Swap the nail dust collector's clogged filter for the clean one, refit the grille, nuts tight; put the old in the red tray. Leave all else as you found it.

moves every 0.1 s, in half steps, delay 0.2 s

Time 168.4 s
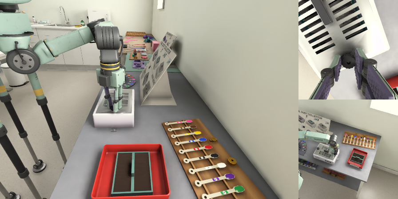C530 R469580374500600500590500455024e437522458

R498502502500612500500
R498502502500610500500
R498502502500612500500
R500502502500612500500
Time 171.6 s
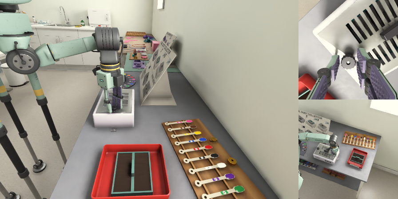C530 R469581374500600500546500589032e441535458

R500498502500394500500
R500498500500392500500
R502500500500392500500
R502500500500392500500
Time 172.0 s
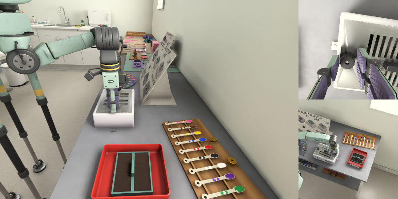C530 R469581374500600500468500595032e439529459

R500500500500394500500e488462496
R500500500500394500500e494482500
R500498500498396500500e500502500
R500500500498392500500
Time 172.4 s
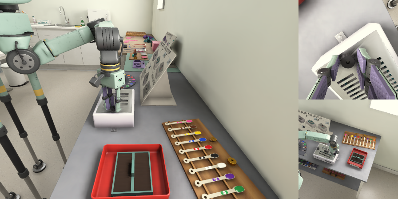C530 R469581374500600501410500543032e437522458

R500500500500392500500e500500500
R500498500500392500500e502502498
R500500500500396500500e502506500
R500500502500392500500e502506500
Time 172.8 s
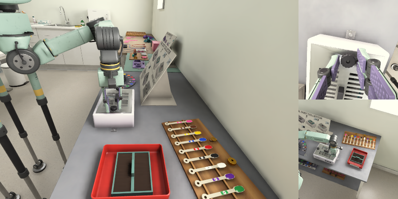C530 R469581374500600500406500465032e436521458

R500500500500392500500
R500500500500394500500e500500500
R500500500500394500500e500502500
R500500500500396500500e502504500
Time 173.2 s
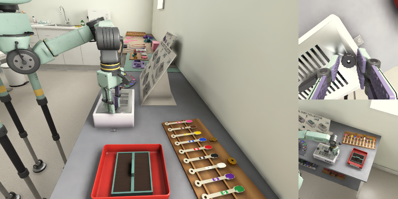C530 R469581374500600500461500408032e436521458

R500500500500392500500e502504500
R500500500500394500500
R500500500500394500500e500502500
R500498500500392500500e502504500
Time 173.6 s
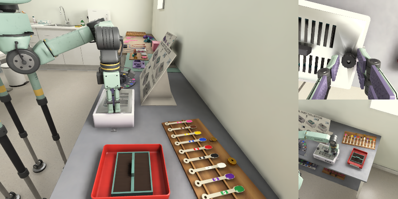C530 R469581374500600500538500408032e437522458

R500502500500396500500
R500500502500400500500
R500500500500436500500
hold
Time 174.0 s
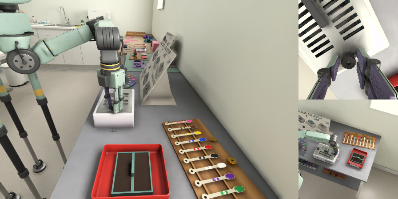C530 R469581374500600500593500462032e436520458

R500500500
hold
hold
hold
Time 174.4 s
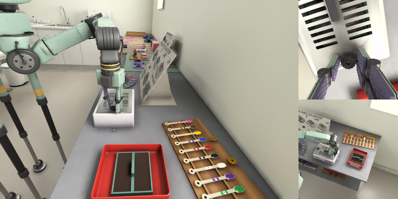C530 R469581374500600500598500481032e435517457

R500500500500508500483
R500500500500520500500
R500500500500548500500
R500500500500578500500
R498500500500600502500e514540504
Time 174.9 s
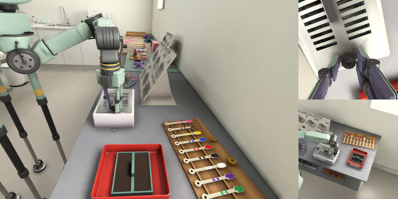C530 R469581374500600500596500474027e435517458

R498500500500608502500
R498500500500610500500
R498500500500612500500
R496500500500614502500
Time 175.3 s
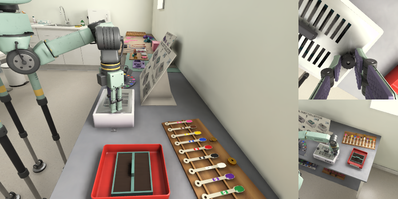C530 R469581374500600500559500419024e437524458

R496500502500612502500
R496500502500612500500
R496500502500614500500
R496500504502610502500e504512498
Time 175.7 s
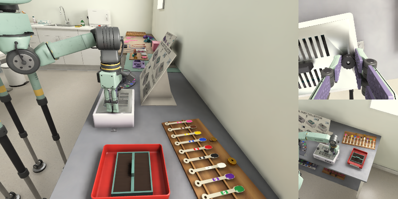C530 R469581373500600500480500402023e439531458

R496500504502610502500e500498500
R498500504502612500500
R498500504502612500500e502508500
R498500506502612500500e496490502
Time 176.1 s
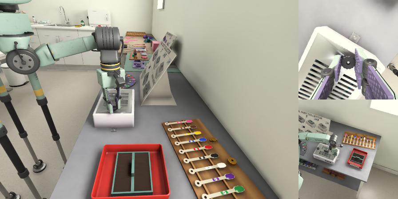C530 R469581373500600499414500450023e440534458

R498500506502612500500
R500500506502612500500
R500500506502612500500e498492500
R500500506502612498500e496486502
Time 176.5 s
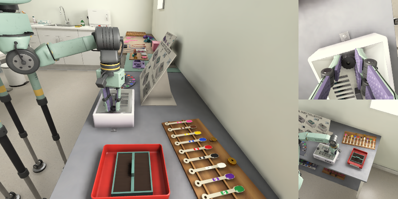C530 R469581373500600499405500530023e440534458

R502500506500612498500
R502500504500612498500e498498502
R502500504500610498500e496490502
R502500504500612498500
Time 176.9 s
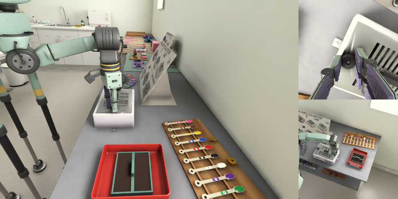C530 R469581373500600499459500591023e441535458

R504500504500610498500
R504500502500612498500
R504500502500606498500
R502500502500564500500
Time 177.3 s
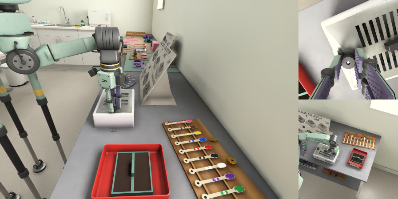C530 R469581374500600500539500592023e441536458

R502500500500524500500
hold
hold
R502500500500478500510
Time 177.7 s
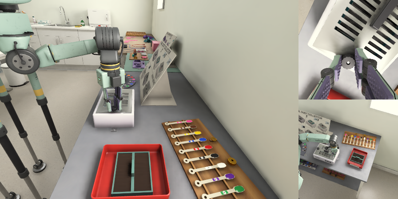C530 R469581374500600500579500562023e442539458

R502500500500450498508e494476502
R502500500500422498500e484444506
R500500500500404500500
R500498500500396500500
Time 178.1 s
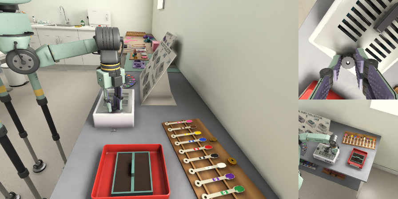C530 R469581374500600500567500575029e441537458

R500500500498396500500
R500500502498396500500e494482500
R500500500500394500500
R500500500500394500500
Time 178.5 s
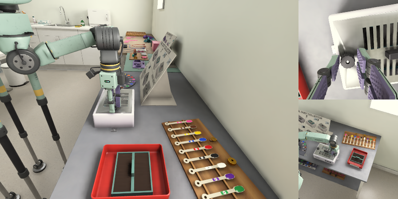C530 R469581374500600500497500600032e438528458

R500500500500396500500
R500500500500394500500
R500500500500394500500e494486500
R500500500498394500500e504516504
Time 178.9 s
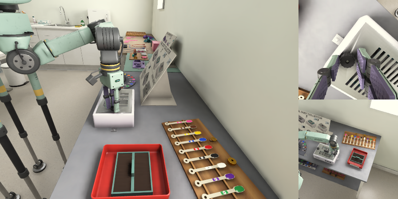C530 R469581374500600500426500567032e437522458

R500500500498394500500e502510504
R500500500500394500500e498494500
R500498500502392500500e502502498
R500500500500394500500
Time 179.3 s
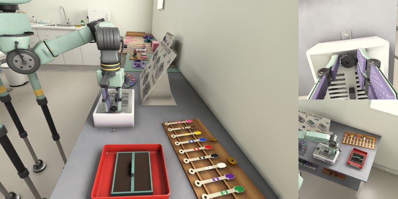C530 R469581374500600499400500504032e436522458

R500502500500394500500e500500500
R500500500500394500500e502504500
R500500500500392500500e500500500
R500500500500390500500e502506500
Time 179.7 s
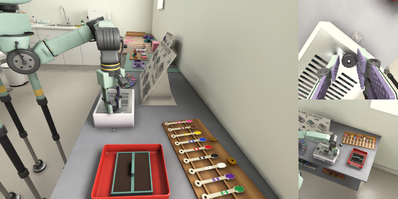C530 R469581374500600500434500425032e436521458

R500498500500394500500
R500500500500392500500e500500500
R500500500500392500500e502504500
R500500500500394500500e500500500
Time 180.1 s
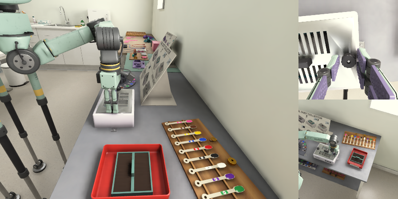C530 R469581374500600500509500400032e436521458

R500500500500394500500e502506500
R500500500500394500500
R500500500500402500500e494482496
R500500500500436500500
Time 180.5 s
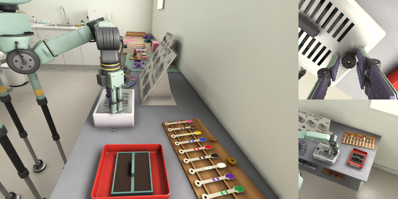C530 R469581374500600500578500438032e436522458

R500500500
hold
hold
R500500500500508500483
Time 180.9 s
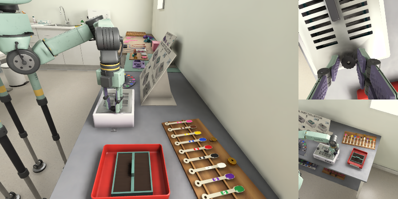C530 R469581374500600500598500481032e436519458

R500500500500520500500
R500500500500550500500
R500500500500580500500
R498500500500598500500
